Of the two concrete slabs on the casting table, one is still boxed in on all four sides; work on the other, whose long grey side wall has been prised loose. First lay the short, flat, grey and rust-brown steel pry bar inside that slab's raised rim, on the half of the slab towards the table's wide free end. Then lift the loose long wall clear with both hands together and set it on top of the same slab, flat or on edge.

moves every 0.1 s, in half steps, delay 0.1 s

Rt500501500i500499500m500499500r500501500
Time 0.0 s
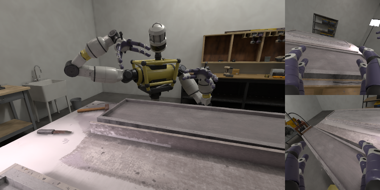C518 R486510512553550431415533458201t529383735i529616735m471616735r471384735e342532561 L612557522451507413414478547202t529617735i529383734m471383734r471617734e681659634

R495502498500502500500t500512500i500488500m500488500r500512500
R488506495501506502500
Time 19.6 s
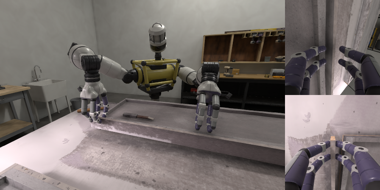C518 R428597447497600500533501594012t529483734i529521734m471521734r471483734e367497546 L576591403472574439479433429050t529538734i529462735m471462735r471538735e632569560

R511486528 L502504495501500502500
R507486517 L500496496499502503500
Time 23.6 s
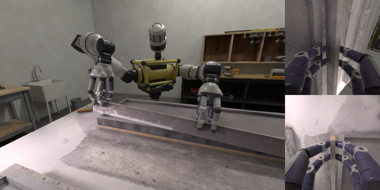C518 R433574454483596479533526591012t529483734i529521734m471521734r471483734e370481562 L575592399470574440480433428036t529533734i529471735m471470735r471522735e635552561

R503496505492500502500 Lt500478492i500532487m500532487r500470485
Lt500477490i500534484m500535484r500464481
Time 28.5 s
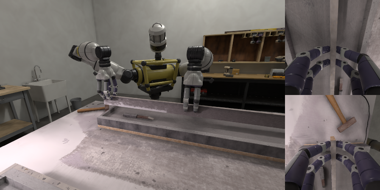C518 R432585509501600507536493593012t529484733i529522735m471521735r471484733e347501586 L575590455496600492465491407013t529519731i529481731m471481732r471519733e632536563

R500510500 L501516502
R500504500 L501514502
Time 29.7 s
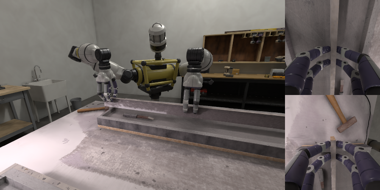C518 R432587509501600507536493593016t529482734i529524736m471524735r471482734e346502586 L575592456496600493465492407016t529522731i529480731m471480732r471521734e633536562

R500492500t500498500i500501500m500501500r500498500 L501496502t500502500i500498500m500498500r500501500
R500480500t500496500i500503499m500503499r500495500 L501484502498500501500t500506501i500494501m500493501r500507500
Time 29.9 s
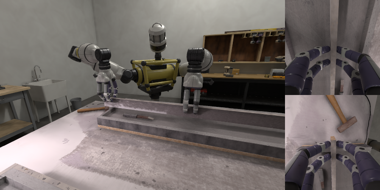C518 R432587509501600507536493593018t529481734i529525736m471525735r471481733e347501586 L575592456496600493465492407018t529523731i529479731m471479732r471522734e633536562

R501462502498500501500t500482501i500516499m500516499r500480501 L501462502494500501500t500521503i500480502m500480502r500523500
R501448502496500502500t500493501i500507499m500507499r500492501 L500446504492500502500t500519503r500522500
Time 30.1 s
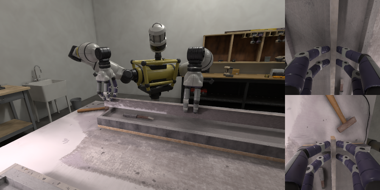C518 R432583509501600506536494593028t529475734i529529735m471529735r471475734e347500587 L575589456495599491465490407033t529530732i529472732m471471733r471529734e635535563

R501434502490500503500t500486501i500513500m500513500r500485501 L503436510486500503500t500511502i500486502m500487501r500514500
R502430504482500505500t500480500i500518500m500518500r500480500 L502434517481500503500t500504501i500492501m500493501r500505500
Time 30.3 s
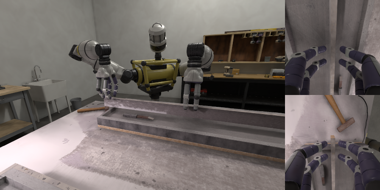C518 R432576509500600503536498593041t529469735i529536735m471535735r471468735e348498590 L575581456495599486465485408056t529542734i529460733m471460734r471543734e639531565

R501432506474500507500t500479500r500479500 L509440529476500506500t500510500i500487501m500487500r500510500
R501436506470500507500 L508446541472502508500t500510500m500489500
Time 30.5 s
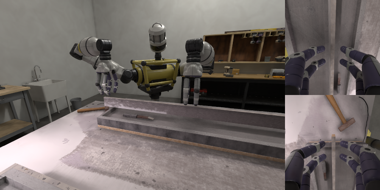C518 R432568509498600493536508593072t529451735i529549735m471549735r471453735e348495596 L575574459494597476465476409064t529545734i529455734m471455734r471546734e649529568

R504440507468500508500t500496500 L510456549469502510500m500492500
R501444506469500510500 L509460552467502511500
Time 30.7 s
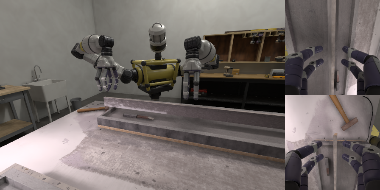C518 R432562509495598480536520591079t529448735i529552735m471552735r471448735e348494603 L576569463492593463466463414078t529552734i529448734m471448734r471552734e663528572

R501456506475500509500 L513464554469502510500
R500470500482500505500 L510468549472502511500
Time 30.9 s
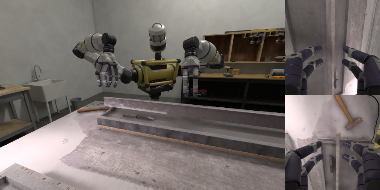C518 R432556510492595470535531589079t529448735i529553735m471553735r471447735e349493609 L577565469490586450467450420079t529552734i529448734m471448734r471553734e675529578

R499482498490500503500 L506474542477502508500
R500492500 L507480530485502506500
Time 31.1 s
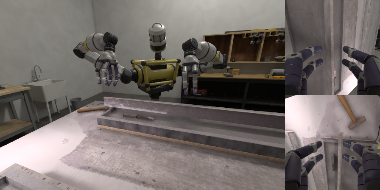C518 R432554509491593465534535587079t529448735i529553735m471553735r471447735e349493612 L578561473488580441468440426079t529552734i529448734m471448734r471553734e684530582

R500498500500500500500 L504488516493502504500
L501496506499502503500
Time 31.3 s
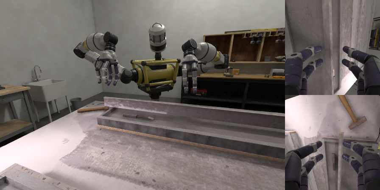C518 R432554509491593465534536587079t529448735i529553735m471553735r471447735e349493612 L579559475487577437469437429079t529552734i529448734m471448734r471553734e687530585

L499500503
hold
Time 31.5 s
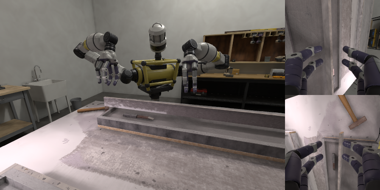C518 R432554509491593465534536587079t529448735i529553735m471553735r471447735e349493612 L578559476486577437469437429079t529552734i529448734m471448734r471553734e687530585

hold
L500502500500500500500
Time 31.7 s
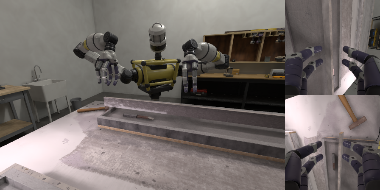C518 R432554509491593465534535587079t529448735i529553735m471553735r471447735e349493612 L579559476486577438469437429079t529552734i529448734m471448734r471553734e687530585

hold
hold
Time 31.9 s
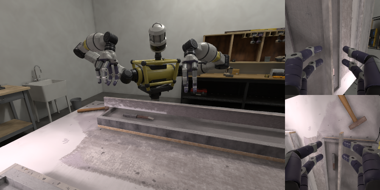C518 R432554509491593465534535587079t529448735i529553735m471553735r471447735e349493612 L579559476486577438469437429079t529552734i529448734m471448734r471553734e687531585

hold
hold
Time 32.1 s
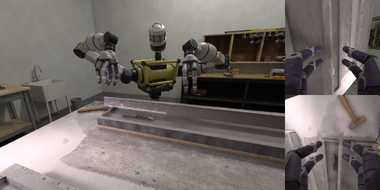C518 R432554509491593465534535587079t529448735i529553735m471553735r471447735e349493612 L579559476486577438469437429079t529552734i529448734m471448734r471553734e687531585

hold
hold
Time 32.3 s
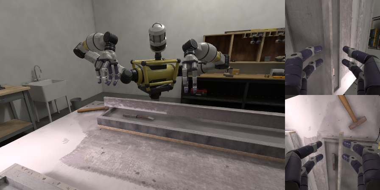C518 R432554509491593465534535587079t529448735i529553735m471553735r471447735e349493612 L579559476486577438469437429079t529552734i529448734m471448734r471553734e687531585

hold
hold
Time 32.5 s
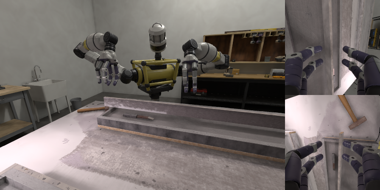C518 R432554509491593465534535587079t529448735i529553735m471553735r471447735e349493612 L579559476486577438469437429079t529552734i529448734m471448734r471553734e687531585

hold
hold
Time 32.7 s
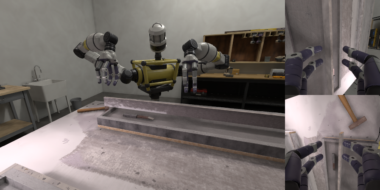C518 R432554509491593465534535587079t529448735i529553735m471553735r471447735e349493612 L579559476486577438469437429079t529552734i529448734m471448734r471553734e687531585

done
